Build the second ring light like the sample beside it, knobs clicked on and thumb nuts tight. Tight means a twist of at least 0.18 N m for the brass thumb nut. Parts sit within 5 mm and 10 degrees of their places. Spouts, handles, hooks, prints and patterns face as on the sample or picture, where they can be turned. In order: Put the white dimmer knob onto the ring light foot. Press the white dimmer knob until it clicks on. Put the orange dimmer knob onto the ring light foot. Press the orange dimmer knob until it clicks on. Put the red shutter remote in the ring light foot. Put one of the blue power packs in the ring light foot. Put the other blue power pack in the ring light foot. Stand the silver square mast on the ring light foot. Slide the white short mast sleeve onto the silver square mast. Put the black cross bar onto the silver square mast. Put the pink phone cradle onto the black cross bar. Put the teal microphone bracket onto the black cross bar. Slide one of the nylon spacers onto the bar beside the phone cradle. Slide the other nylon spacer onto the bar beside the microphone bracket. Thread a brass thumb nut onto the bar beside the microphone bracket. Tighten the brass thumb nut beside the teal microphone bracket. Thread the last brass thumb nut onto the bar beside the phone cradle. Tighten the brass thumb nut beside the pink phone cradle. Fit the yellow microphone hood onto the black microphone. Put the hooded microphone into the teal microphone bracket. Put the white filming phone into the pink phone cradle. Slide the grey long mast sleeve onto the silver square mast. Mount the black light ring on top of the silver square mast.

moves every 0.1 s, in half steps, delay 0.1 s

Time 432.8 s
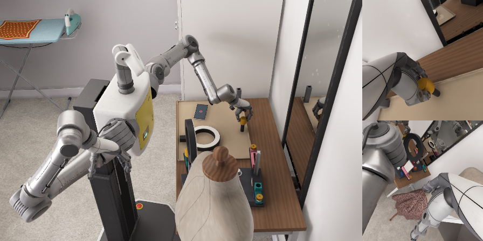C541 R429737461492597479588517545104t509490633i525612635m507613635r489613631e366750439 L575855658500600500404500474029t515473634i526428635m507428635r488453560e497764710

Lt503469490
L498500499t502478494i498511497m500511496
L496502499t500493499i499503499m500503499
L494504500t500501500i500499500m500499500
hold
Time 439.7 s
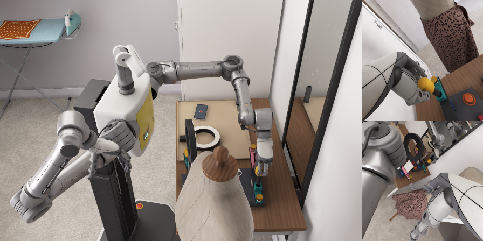C541 R429737460492597479588517545104t509490633i525612635m507613635r489613631e366750439 L574814526501600499496501600030t515474634i526427635m506428635r489454560e551753636

L499498504t499481495
Lt499481495
L498498506t499481495
Lt499481495
Lt499481495
Lt499481495
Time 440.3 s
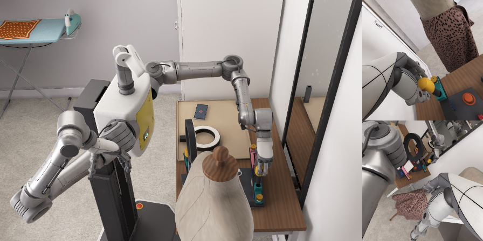C541 R429737460492597479588517545104t509490633i525612635m507613635r489613631e366750439 L574814526501600499496501600030t515474634i526427635m506428635r489454560e551753636

L499498502t499481495
L500500500t499481495
L500502500499500502500t499481495
L500506500501500503500t499481495
L502506501t499481495
L502508501t499481495
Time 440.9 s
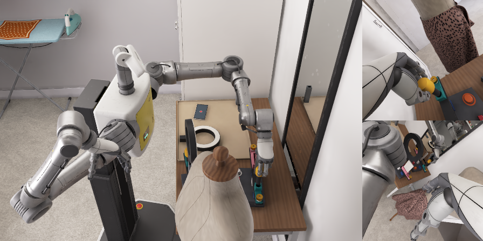C541 R429737460492597479588517545104t509490633i525612635m507613635r489613631e366750439 L575815526500600499496501600030t515474634i526427635m506428635r489454560e551754635

L500508500499500502500t499481495
L500508500t498481495e501500492
L499508502t498481495
L499508502t498481495
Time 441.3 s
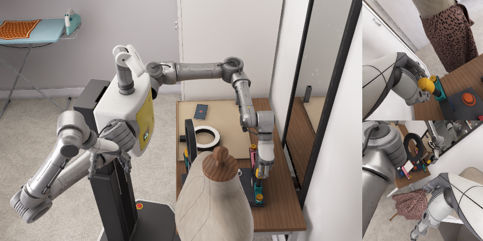C541 R429737460492597479588517545104t509490633i525612635m507613635r489613631e366750439 L575817525499600499496501600030t515474634i526427635m506428635r489454560e551754634

L497510503t498481495
L499508504t498481495
L499508504t498481495
L499508502t498481495
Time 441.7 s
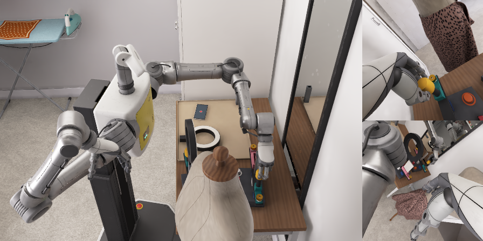C541 R429737460492597479588517545104t509490633i525612635m507613635r489613631e366750439 L575819525499600499496501600030t515474634i526427635m506428635r489454560e551755634

L497510501t498481495
L497510501t498481495m500509497
L497508503t498481495
L497508503t498481495
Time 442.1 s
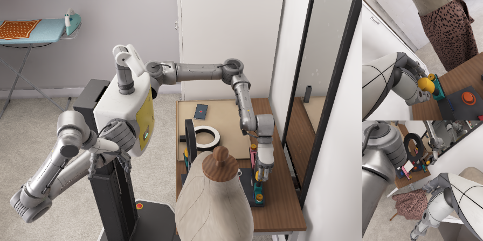C541 R429737460492597479588517545104t509490633i525612635m507613635r489613631e366750439 L575822525499600499496501600030t515474634i526427635m506427635r489454560e551757634

L497508503t498481495
L497506501t498481495
L499504502t498481495
L499502502t498481495
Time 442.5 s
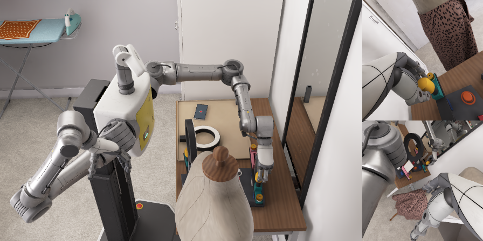C541 R429737460492597479588517545104t509490633i525612635m507613635r489613631e366750439 L575824525499600499496501600030t515474634i526427635m507427635r489454560e551758634

Lt498481495
Lt498481495
L497498503t498481495
Lt498481495
Lt498481495
L499498502t498483496i499508498
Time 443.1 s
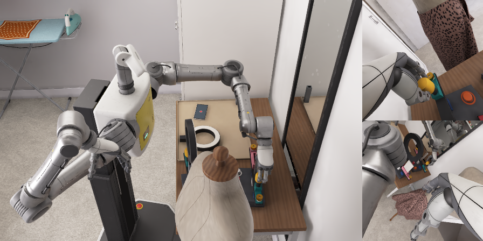C541 R429737460492597479588517545104t509490633i525612635m507613635r489613631e366750439 L575824525499600499496501600030t515474634i526427635m507427635r489454560e551758634

Lt499492498i500504499m500504499
L499498502500502500500t500501500i500499500m500499500
hold
L497498503500500500500m500499500
Lt500501500i500499500
Li500498500m500498500
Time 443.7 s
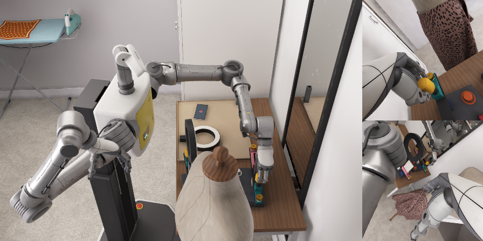C541 R429737460492597479588517545104t509490633i525612635m507613635r489613631e366750439 L575824525499600499497501600034t514476634i526425635m507426636r489454560e551758633

Lt499505500i500494500m500493500r500501502
Lt499507500i500492500m500491500r500501505
Lt499504500r500503507
Lm500498500r500502507
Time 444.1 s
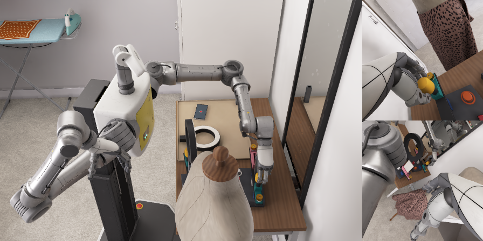C541 R429737460492597479588517545104t509490633i525612635m507613635r489613631e366750439 L575824525499600499497501600047t513481634i526418636m507418636r489455564e551758633

Lr500501505
L499492502r500500503
L499482502r500500502
L498462506
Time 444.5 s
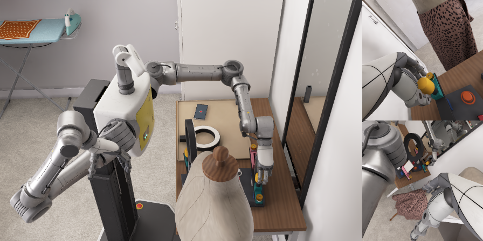C541 R429737460492597479588517545104t509490633i525612635m507613635r489613631e366750439 L575823525499600499497501600049t513482634i526417636m507417636r489457570e551758633

L495442509
L491424520
L489410532e496440528
L485406541t499504500i500497500m500496500e493438538
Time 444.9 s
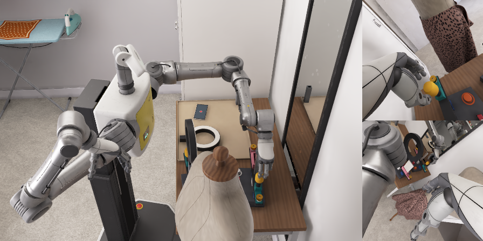C541 R429737460492597479588517545104t509490633i525612635m507613635r489613631e366750439 L574811528499600499497501600049t513482634i526417636m507417636r489457571e550749638

L484404545t499507500i500493500m500493500
L483402547t498510500i500490500m500490500
L483408547t498510500i500489500m500489500
L483406547t498511500i500490500m500489500
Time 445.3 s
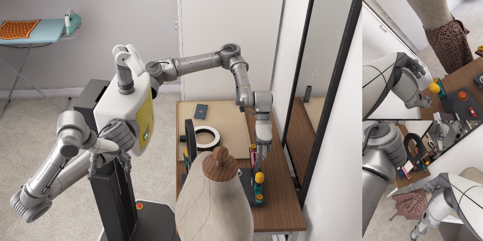C541 R429737460492597479588517545104t509490633i525612635m507613635r489613631e366750439 L571791537499600499497501600066t512490634i526408636m507408636r489457571e548738648

L485406548t499508500i500492500m500492500e480448538
L483406549e479448535
L483406549e477452534
L484416545e479460529
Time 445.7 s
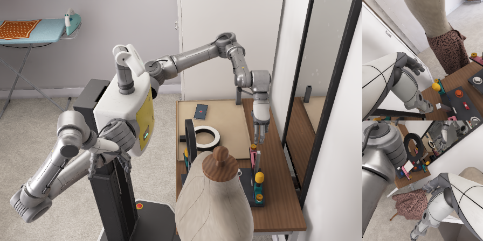C541 R429737460492597479588517545104t509490633i525612635m507613635r489613631e366750439 L568772546499600499497501600085t510500634i526398636m507398636r489457571e543727656

L489428538
L490446528
L493464519
L496482511
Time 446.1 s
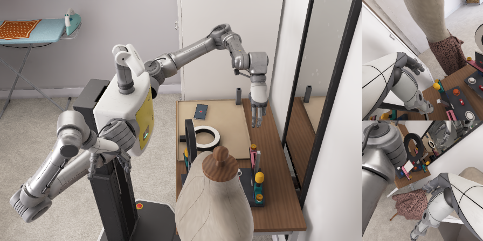C541 R429737460492597479588517545104t509490633i525612635m507613635r489613631e366750439 L566758553499600499497501600086t510500634i526398636m507398636r489457571e540722660

hold
hold
L499498504
hold
L499502504
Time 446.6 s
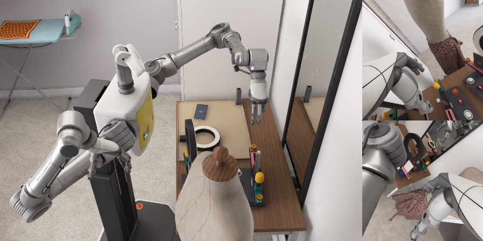C541 R429737460492597479588517545104t509490633i525612635m507613635r489613631e366750439 L566757554499600499497501600086t510500634i526398636m507398636r489457571e540722661

L499508502
L499514502497500501500e506522500
L500518500495502502500e510538501
L502526501494502504500e509542505
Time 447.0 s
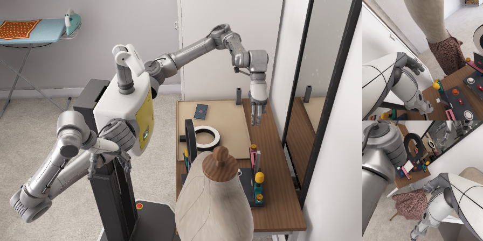C541 R429737460492597479588517545104t509490633i525612635m507613635r489613631e366750439 L566760553498600498497502600086t510500634i526398636m507398636r489457571e541726661

L504530501492502504500e508548507
L505534504490500503500e511562506
L505538504490500505500e507568509
L506544506490500505500e505574510
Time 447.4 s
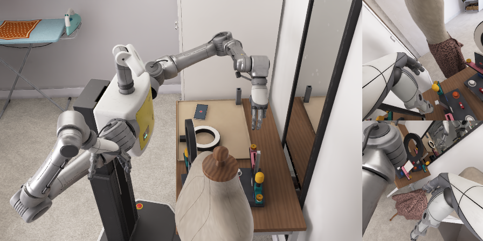C541 R429737460492597479588517545104t509490633i525612635m507613635r489613631e366750439 L567767553495600492498508600086t510500634i526398636m507398636r489457571e542737663

L507548509487498506500e502588513
Re499494502 L510548514485496505500e497594514
L510554519485496505500e489602519
L513558524485494505500e483604519
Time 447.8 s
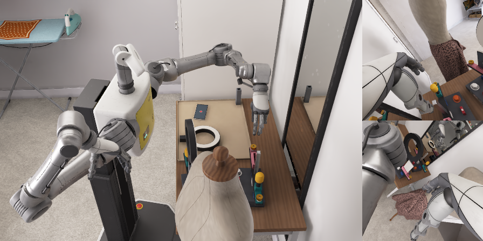C541 R429737460492597479588517545104t509490633i525612635m507613635r489613631e365750439 L569777555491598482495518598086t510500634i526398636m507398636r489457571e542756666

L515562531483490507500e472610524
L516564540483486507500e463612527
L517566548483484507500e454610528
L518572557485480507500e443612529
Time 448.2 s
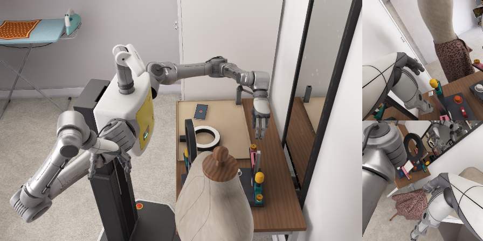C541 R429737460492597479588517545104t509490633i525612635m507613635r489613631e365750439 L573791562488594469485529595086t510500634i526398636m507398636r489457571e534779672

L518576568485478505500e430612530
L514580579487474506500e419608531
L512584591489472507500e408600533
L508588603492468506500e399592532
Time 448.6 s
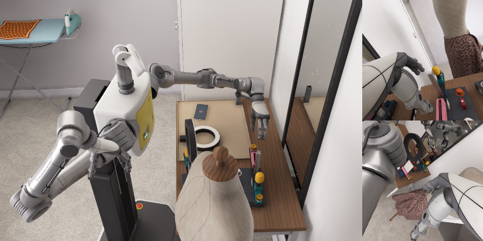C541 R429737460492597479588517545104t509490633i525612635m507613635r489613631e365750439 L577807577491590458467537587086t510500634i526398636m507398636r489457571e517802679

L502592615496466505500e389584533
L494594625498464506500e383574531
L486594635502464507500e376564528
L475594644506462508500e372552527
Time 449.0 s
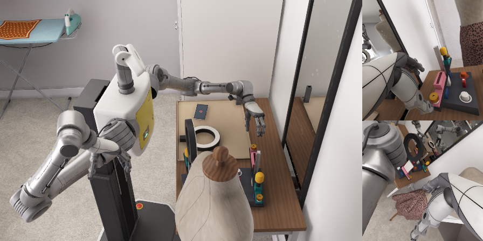C541 R429737461492597479588517545104t509490633i525612635m507613635r489613631e366750439 L576827603498589454444537574086t510500634i526398636m507398636r489457571e492818686

L462592650508462507500e368540525
L450588654513462507500e367528523
L440580659514464507500e368516519
L429572657516464508500e373506517
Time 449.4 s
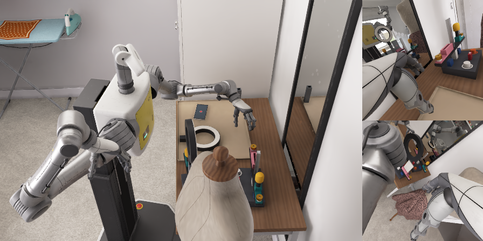C541 R429737461492597479588517545104t509490633i525612635m507613635r489613631e366750439 L567846636506592460424530558086t510500634i526398636m507398636r489457571e463825690

L420564654520466509500e376498514
L414554648520468509500e384490510
L410544640522472510500e391482508
L407534631522474510500e401478505
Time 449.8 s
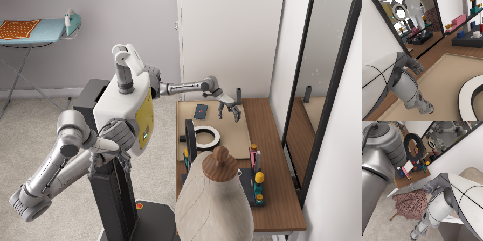C541 R429737461492597479588517545104t509490633i525612635m507613635r489613631e366750439 L550858668508596475411518541086t510500634i526398636m507398636r489457571e438823693

L408526622522476510500e406476503
L413516607520478509500e417474500
L420510595518482509500e429472498
L426504582516484508500e439474498
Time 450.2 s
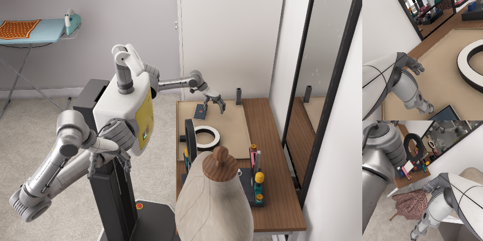C541 R428737461492597479588517545104t509490633i525612635m507613635r489613631e366750439 L530862693505599489404507527086t510500634i526398636m507398636r489457571e419818693

L437502569514488507500
L449500554513490507500
L460498541509492505500
L473496529507494505500
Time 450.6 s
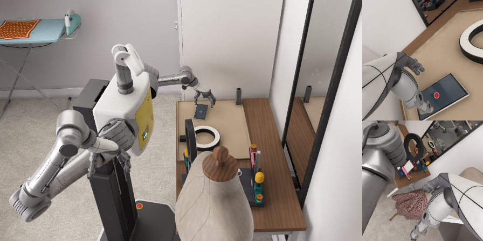C541 R428737461492597479588517545104t509490633i525612635m507613635r489613631e366750439 L519862705501600498402501520086t510500634i526398636m507398636r489457571e410813692

L486498514
L497500503502500501500
hold
hold
hold
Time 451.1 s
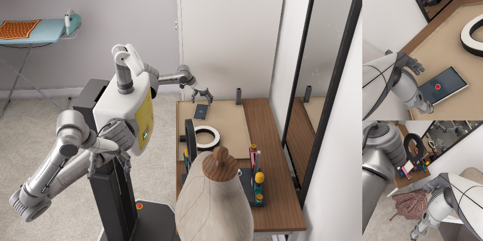C541 R428737461492597479588517545104t509490633i525612635m507613635r489613631e366750439 L517862707500600500402500519086t510500634i526398636m507398636r489457571e409812692

hold
hold
L503500497
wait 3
L499508496
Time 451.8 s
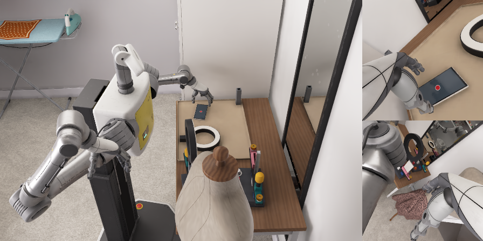C541 R428737461492597479588517545104t509490633i525612635m507613635r489613631e366750439 L517862707500600500402500519086t510500634i526398636m507398636r489457571e409812692

L499516491
L496528486
L497536484
L498540489
